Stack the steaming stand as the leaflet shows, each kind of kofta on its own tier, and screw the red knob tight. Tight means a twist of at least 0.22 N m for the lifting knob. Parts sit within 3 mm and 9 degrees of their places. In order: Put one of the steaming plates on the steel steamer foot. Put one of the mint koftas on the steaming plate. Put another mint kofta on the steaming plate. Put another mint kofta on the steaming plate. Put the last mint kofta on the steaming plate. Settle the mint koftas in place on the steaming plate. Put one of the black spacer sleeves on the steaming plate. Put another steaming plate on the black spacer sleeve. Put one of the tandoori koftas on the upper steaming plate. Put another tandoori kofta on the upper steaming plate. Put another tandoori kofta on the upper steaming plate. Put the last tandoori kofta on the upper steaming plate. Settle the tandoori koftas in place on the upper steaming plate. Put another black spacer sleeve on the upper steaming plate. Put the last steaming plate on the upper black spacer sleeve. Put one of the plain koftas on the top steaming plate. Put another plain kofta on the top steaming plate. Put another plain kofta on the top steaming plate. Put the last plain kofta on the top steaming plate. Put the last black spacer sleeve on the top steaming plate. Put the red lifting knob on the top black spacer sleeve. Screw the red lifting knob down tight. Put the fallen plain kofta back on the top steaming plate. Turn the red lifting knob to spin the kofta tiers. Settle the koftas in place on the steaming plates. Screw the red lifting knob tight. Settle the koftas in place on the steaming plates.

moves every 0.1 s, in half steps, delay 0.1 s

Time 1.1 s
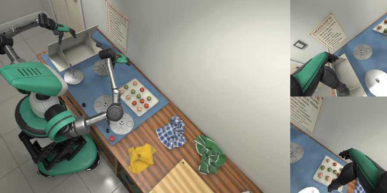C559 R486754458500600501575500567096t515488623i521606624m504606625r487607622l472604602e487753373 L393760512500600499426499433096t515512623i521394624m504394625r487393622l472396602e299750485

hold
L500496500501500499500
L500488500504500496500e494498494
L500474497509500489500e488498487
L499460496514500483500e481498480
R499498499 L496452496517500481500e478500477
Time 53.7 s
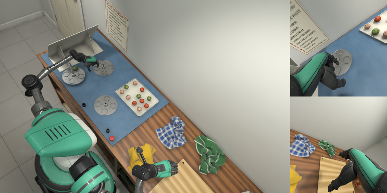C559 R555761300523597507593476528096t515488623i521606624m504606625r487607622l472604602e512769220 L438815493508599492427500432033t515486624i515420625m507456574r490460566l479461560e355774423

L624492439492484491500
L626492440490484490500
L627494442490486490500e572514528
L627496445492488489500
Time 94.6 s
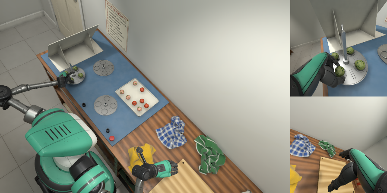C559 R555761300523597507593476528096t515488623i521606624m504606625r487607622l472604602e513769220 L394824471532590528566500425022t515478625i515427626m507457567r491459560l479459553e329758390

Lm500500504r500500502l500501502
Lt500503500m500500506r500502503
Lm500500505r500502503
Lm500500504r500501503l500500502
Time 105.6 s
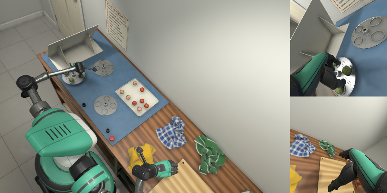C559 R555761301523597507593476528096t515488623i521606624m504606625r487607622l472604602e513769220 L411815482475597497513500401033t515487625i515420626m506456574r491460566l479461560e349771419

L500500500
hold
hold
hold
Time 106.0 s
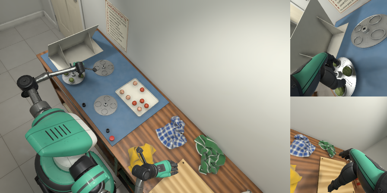C559 R555761300523597507593476528096t515488623i521606624m504606625r487607622l472604602e513769220 L410816483474596497512500401033t515487625i515420626m506456574r491460566l479461560e350771419

L503518503t500497500i500502500
L506536503t500495500i500504500m500500498r500500499l500500498
L506546503t500498500i500502500m500500501r499500500l500501500
L504540502t500496499i500504499m500500499r500500499l500500499
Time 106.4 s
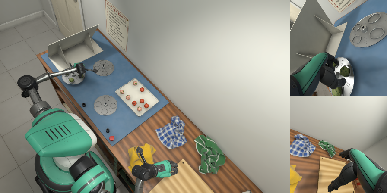C559 R555761300523597507593476528096t515488623i521606624m504606625r487607622l472604602e513769220 L411820483474596497512500401029t515484625i515422626m506456573r491460565l479461559e350772419

L501524501t501500500i500501500m500500501r500500501l500500501
L500508500r500500501
Lt500501500i500499500
hold
Lt500495500i500505500
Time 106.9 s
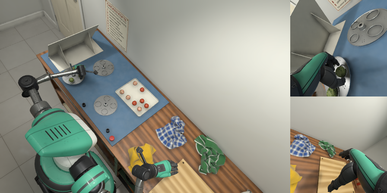C559 R555761300523597507593476528096t515488623i521606624m504606625r487607622l472604602e513769220 L411824483474596497512500401028t515483624i515424625m506456574r490460566l479461560e351772420

Lt500495500
Lt500495500
Lt500496500i500505500
Lt500496500i500506500
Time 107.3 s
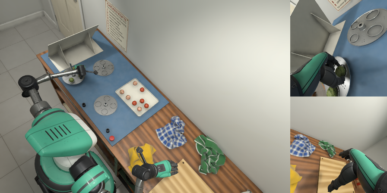C559 R555761300523597507593476528096t515488623i521606624m504606625r487607622l472604602e513769220 L411824483474596497512500401021t515478624i515427626m506456574r490460566l479461560e351772420

Lt500499500i500503500
Lt500497499i500503499m500500498r500500498l500500498
Lm500500497r500500497
Lt500494499i500506499l500500497
Lm500500498r500499498
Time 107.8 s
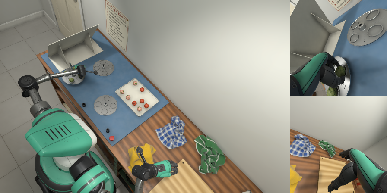C559 R555761300523597507593476528096t515488623i521606624m504606625r487607622l472604602e513769220 L411824483474596497512500401020t515478624i515429625m506456571r490460564l479461558e351772420

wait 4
L500498500
L500496500
L500494500
L499496501
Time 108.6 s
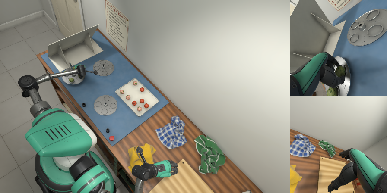C559 R555761300523597507593476528096t515488623i521606624m504606625r487607622l472604602e513769220 L411824483474596497512500401020t515478624i515429626m506456570r490459562l479461557e351772420

L498496504
L497498506
L497500506
L498502504
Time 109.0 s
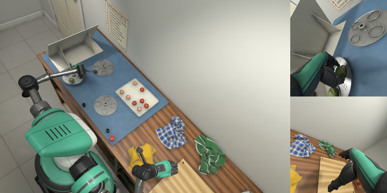C559 R555761300523597507593476528096t515488623i521606624m504606625r487607622l472604602e513769220 L411824484474596497512500401020t515478624i515429626m506456570r490459562l479461557e351772420

L499504501
hold
hold
L500500500
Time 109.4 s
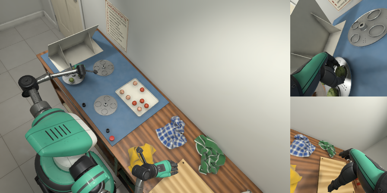C559 R555761300523597507593476528096t515488623i521606624m504606625r487607622l472604602e513769220 L411824484474596497512500401020t515478624i515429626m506456570r490459562l479461557e351772420

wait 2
L500500500t500496499i501504499m500500499r500500499l500500499
Lt500499500i500501500l500500499
Lt500501500i500499500m500500501r500500501l500500501
Lt500501500i500499500m500500501r500500501l500500501
Lt500502500i500498500
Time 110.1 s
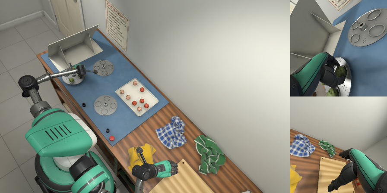C559 R555761300523597507593476528096t515488623i521606624m504606625r487607622l472604602e513769220 L411824485474596497512500401021t515478624i515428626m506456570r490459562l478461556e351772420

Lt500503500i500497500
Lt500505500i500494500
Lt500503500i500496500m500500502r500500502l501500501
Lm500500503l500500502
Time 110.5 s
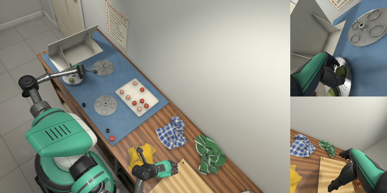C559 R555761300523597507593476528096t515488623i521606624m504606625r487607622l472604602e513769220 L411825485474596497512500401026t515482624i515425626m506456570r490459563l478461557e351772420

Lm500500503r500500502
Lr500500502l500500502
Li500501500m500500501
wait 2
L502480496500502500500
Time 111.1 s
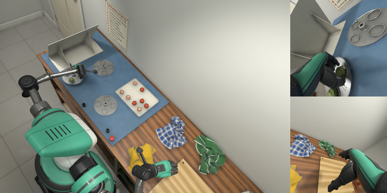C559 R555761300523597507593476528096t515488623i521606624m504606625r487607622l472604602e513769220 L411825485474596497512500401028t515483624i515423626m506457574r490459566l478461560e351772420

L507464490501506499500
L522462476501516499500
L536478460500526497500
L554498443500536494500
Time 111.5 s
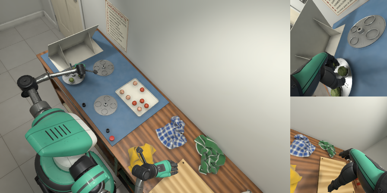C559 R555761300523597507593476528096t515488623i521606624m504606625r487607622l472604602e513769220 L413819481474597499505500400028t515483624i515423626m506457574r490459566l478461560e350771419

L565516432499544493500
L572524425497548491500
L574522424497550489500
L577514424496550487500
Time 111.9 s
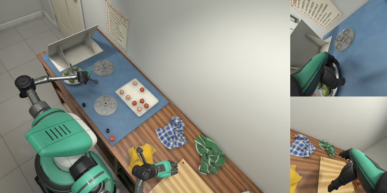C559 R555761300523597507593476528096t515488623i521606624m504606625r487607622l472604602e513769220 L427822468480598506475500403028t515483624i515423626m506457574r490459566l478461560e348769417

L577504424493550487500
L575496425490550484500
L572490425489550483500
L568486424488548484500
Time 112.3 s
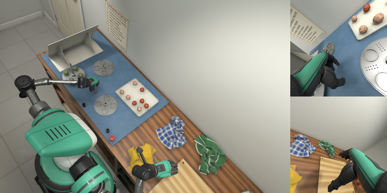C559 R555761300523597507593476528096t515488623i521606624m504606625r487607622l472604602e513769220 L443823453491599506443500418028t515483624i515423626m506457574r490459566l478461560e348769417

L565484421486548486500
L563486418483548486500
L558488416483548486500
L551492412482548487500
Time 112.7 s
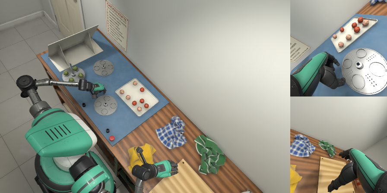C559 R555761300523597507593476528096t515488623i521606624m504606625r487607622l472604602e513769220 L456820437502600497419500441028t515483624i515423626m506457574r490459566l478461560e349771419

L546496409479548490500
L542500405478548491500
L537504400478548491500
L532506397477548494500e535522522
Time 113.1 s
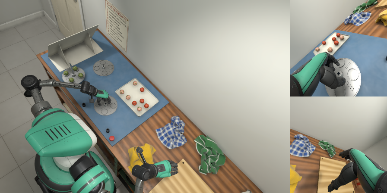C559 R555761300523597507593476528096t515488623i521606624m504606625r487607622l472604602e513769220 L465819417505598482404500470028t515483624i515423626m506457574r490459566l478461560e353774422

L529506395477548497500
L524506392479548498500
L518510389479548501500
L512506394482544501500
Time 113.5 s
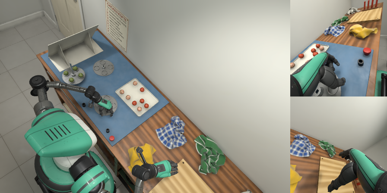C559 R555762300523597507593476528096t515488623i521606624m504606625r487607622l472604602e512769220 L470821395499594467400500503028t515483624i515423626m506457574r490459566l478461560e362780427

L508504404486540503500
L503502425490530501500
L500502448493522501500
L499500473
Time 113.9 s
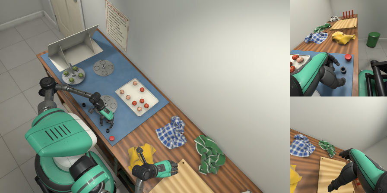C559 R556762300523597507593476528096t515488623i521606624m504606625r487607622l472604602e512769220 L471821377489591460404500528028t515483624i515423626m506457574r490459566l478461560e374787430

hold
hold
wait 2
L511502495499500501500
L520508492
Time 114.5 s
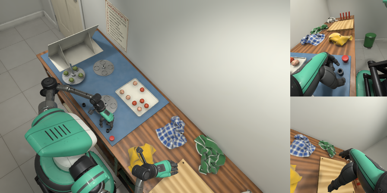C559 R555761300523597507593476528096t515488623i521606624m504606625r487607622l472604602e512769220 L471821375487591460405500531028t515483624i515423626m506457574r490459566l478461560e376789430

L519522493
L509536497t500497500i500504500e506508500
L501540499t500495500i500506500
L499534501t500495500i500506500
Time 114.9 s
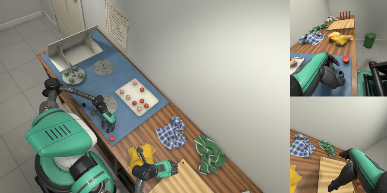C559 R556762300523597507593476528096t515488623i521606624m504606625r487607622l472604602e512769220 L474826374486590459405500531027t515483624i515424626m506457574r490459566l478461560e379791431

L499520501t500496500i500507500
L500510500t500496500i500507500
Lt500496500i500507500
Lt500496500i500507500
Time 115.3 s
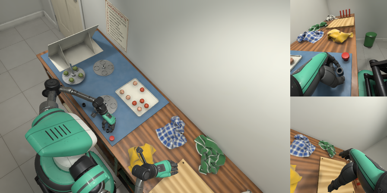C559 R555761300523597507593476528096t515488623i521606624m504606625r487607622l472604602e513769220 L474831374487590459405500531018t515477624i515432626m506457574r490459566l478461560e379792431

Lt500496500i500507500
Lt500495500i501507500
Lt500497499i501505498
Lt500491498i501510497m500500498r500500498l501500498
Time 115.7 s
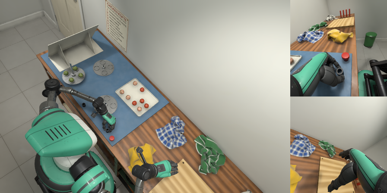C559 R555761300523597507593476528096t515488623i521606624m504606625r487607622l472604602e513769220 L474831374487590459405500531012t515474625i515438627m506457574r490459566l478461560e379792431

Lt501486496i502514494m500500497r500500497
Lt501484496i502514495l501500497
Lt502483496i503515495m500500497r500500497
L497488503m500500497r500500497l501500497
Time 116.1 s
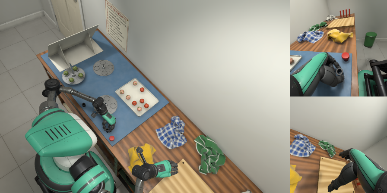C559 R555761300523597507593476528096t515488623i521606624m504606625r487607622l472604602e513769220 L474831374487590459405500531010t515474624i516441625m506456572r490459564l479461558e379792430

L496470507t502486496i502512496m500500497
L485452525500494500500t501492498i500508498m500500497r500500497l500500498
L469442552500484500500t501494498i500507498m500500497l500500498
L449444580500476500500t501492499m500500497r499499497
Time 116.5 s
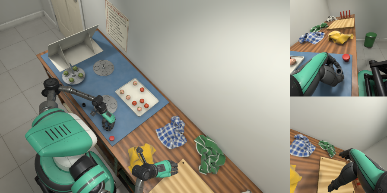C559 R556762300523597507593476528096t515488623i521606624m504606625r487607622l472604602e513769220 L473825376487590459405500530009t515472624i516440626m506456568r491460560l479461555e377790431

L434456599500472500500t501491498i501510497m500500497l500499498
L427468609499468501500t501489498i502511497
L424472612499466501500t501488497i502512496m500499498r500499498
L424468609500466500500t501486496i502513495m500499498l500499499
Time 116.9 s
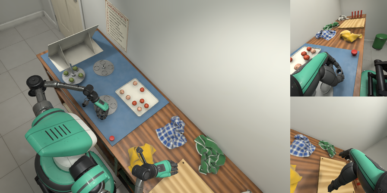C559 R555761300523597507593476528096t515488623i521606624m504606625r487607622l472604602e513769220 L462816394496590458401500511010t515473624i516440626m506456565r490459558l479460552e356776423

L421462606500466500500t501485496i502515495r500499499e424438423
L420456602500468500500i502514495r500499499l500499499
L419448600499468501500
L419446597499468501500t502485496
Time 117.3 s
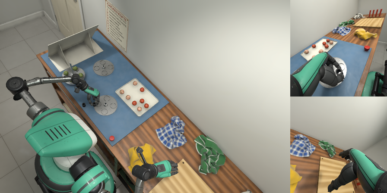C559 R555761300523597507593476528096t515488623i521606624m504606625r487607622l472604602e513769220 L446809416506591458401501487009t515472624i516441626m506455563r490458556l478459551e339763408

L422442597499466501500
L422444597501466501500
L423444599501468501500
L423446599500468500500
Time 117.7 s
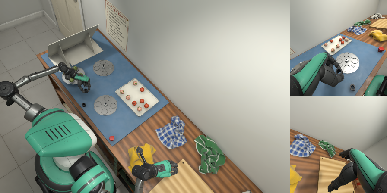C559 R555761300523597507593476528096t515488623i521606624m504606625r487607622l472604602e513769220 L430797436516590460407500464009t515472624i516441626m506455563r490457556l478458551e333758397

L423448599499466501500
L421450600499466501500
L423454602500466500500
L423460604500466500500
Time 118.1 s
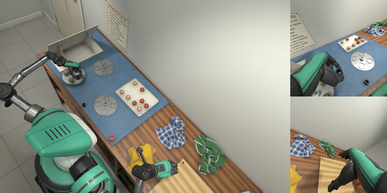C559 R555761300523597507593476528096t515488623i521606624m504606625r487607622l472604602e513769220 L415787456524590465418500443009t515472624i516441626m506455563r490457556l478458551e332756395

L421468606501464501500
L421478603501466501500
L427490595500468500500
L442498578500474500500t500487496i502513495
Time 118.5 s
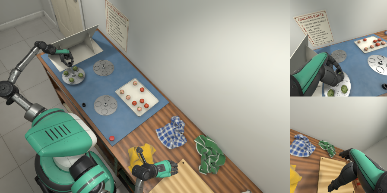C559 R555761300523597507593476528096t515488623i521606624m504606625r487607622l472604602e513769220 L399780477532590472434500425005t516469624i516444625m506455563r490457556l478458551e334756399

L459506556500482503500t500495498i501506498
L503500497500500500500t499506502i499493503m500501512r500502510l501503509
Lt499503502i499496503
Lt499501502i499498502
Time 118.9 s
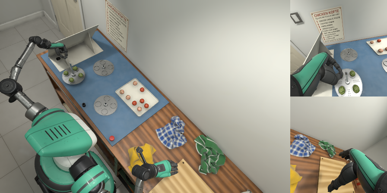C559 R555761301523597507593476528096t515488623i521606624m504606625r487607622l472604602e513769220 L391780487535590475443500418000t516463622i517450623m506456565r490458558l478459553e336757402

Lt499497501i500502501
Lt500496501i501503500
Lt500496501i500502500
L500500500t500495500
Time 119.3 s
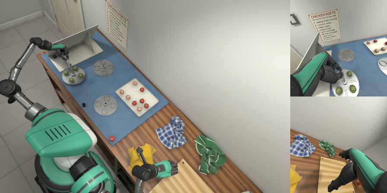C559 R555761300523597507593476528096t515488623i521606624m504606625r487607622l472604602e513769220 L392779485535590475441500419000t515463624i517448626m506456575r490459566l479461560e336757401

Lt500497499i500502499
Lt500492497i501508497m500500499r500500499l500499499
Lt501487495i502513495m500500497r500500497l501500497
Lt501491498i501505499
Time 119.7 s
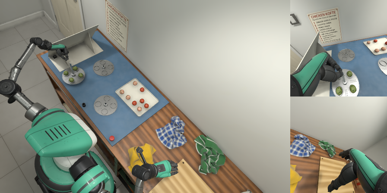C559 R555761300523597507593476528096t515488623i521606624m504606625r487607622l472604602e513769220 L392779485535590474441500419000t515462625i517451625m506456574r490459566l479461560e336757401

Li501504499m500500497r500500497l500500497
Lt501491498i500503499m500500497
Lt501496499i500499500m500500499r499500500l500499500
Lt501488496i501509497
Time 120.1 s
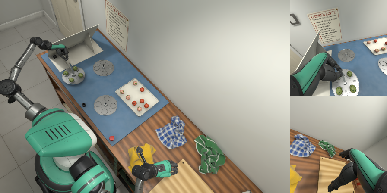C559 R555761300523597507593476528096t515488623i521606624m504606625r487607622l472604602e513769220 L392779485535590474441500419000t514461625i517450625m506456571r490459562l479461556e336757401

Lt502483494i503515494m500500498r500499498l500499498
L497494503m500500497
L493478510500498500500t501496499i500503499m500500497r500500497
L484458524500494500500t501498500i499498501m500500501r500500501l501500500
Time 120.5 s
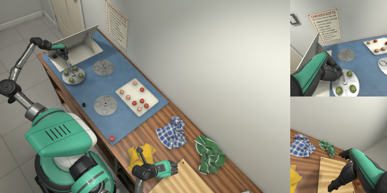C559 R555761300523597507593476528096t515488623i521606624m504606625r487607622l472604602e513769220 L392779485535590474441500419000t514460625i518451625m506456568r490459561l478460555e336757401

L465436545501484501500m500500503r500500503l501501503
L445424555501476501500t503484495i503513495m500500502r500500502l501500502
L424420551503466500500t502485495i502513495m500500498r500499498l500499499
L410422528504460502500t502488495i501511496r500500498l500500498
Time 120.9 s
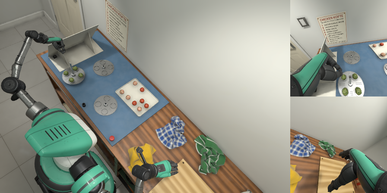C559 R555761300523597507593476528096t515488623i521606624m504606625r487607622l472604602e513769220 L386768493537590479449500414000t514460625i518450625m506456570r490459562l479460557e340757408

L403428488507454504500t502498498i499499500m500501500r500500499l501500500
L401440454506452506500t502514500i498481503m500500505r500502503l500500502e450462410
L405468433506450506500t502522500i498473501m500500506r500501505l500500502e439472381
L417500433506450506500m500500505
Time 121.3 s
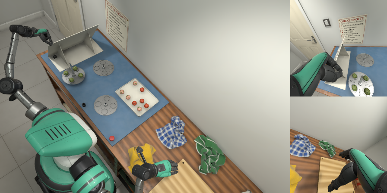C559 R555761301523597507593476528096t515488623i521606624m504606625r487607622l472604602e513769220 L368754494540592493477503403000t514463624i517449625m506457569r490459561l479460556e336752400

L440538452504454507500i499482498r500500502l500500502
L459566481504460507500i499494498r500500501
L480594511503464509500i500499499
L492612532503464509500l500501501
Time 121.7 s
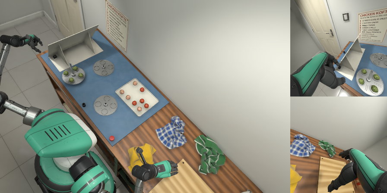C559 R555761300523597507593476528096t515488623i521606624m504606625r487607622l472604602e513769220 L354759484535593509509507401028t515482625i515423626m506457574r490460565l478460558e328750379

L505626543503466509500
L511628537503468509500
L515624519503468509500l501500501
L513610493503470509500
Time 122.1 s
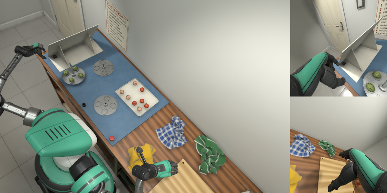C559 R555761300523597507593476528096t515488623i521606624m504606625r487607622l472604602e513769220 L353783491526595519531510406027t515483625i515424625m506457574r490460566l478461559e328749376

L511582459503472509500
L507554438501476507500
L501526438500482503500
L500510453499490501500e494504467
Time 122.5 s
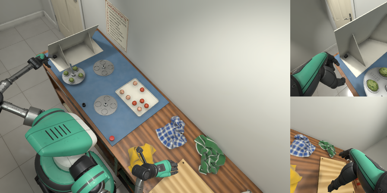C559 R555761301523597507593476528096t515488623i521606624m504606625r487607622l472604602e513769220 L355801485517595524548514413027t515483625i515424625m506457574r490460566l479461560e329742373

L499502476
hold
hold
hold
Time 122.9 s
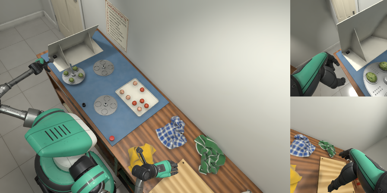C559 R555761300523597507593476528096t515488623i521606624m504606625r487607622l472604602e513769220 L355802479515596525551514415027t515483625i515424625m506457574r490460566l479461560e328743368

hold
hold
Lt508496500i500493500m500500502
Lt534480496i502472497m499497520r500500511l500501502
Lt551458483i505452488m497462549r497485540l498498521
